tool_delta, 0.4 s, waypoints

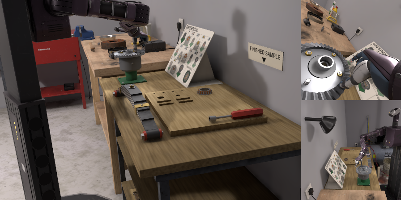R -80 329 1945, 3 97 23, 53 -21 82, 47, tips 13 2 105, 13 86 104, 5 37 63, -8 34 56, -18 32 51. Base. Camera 514, -2 31 95, 100 7 0

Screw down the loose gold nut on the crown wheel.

R499499505500500500523t500477493i500503499m500500500r500500500l500500500 B500500500
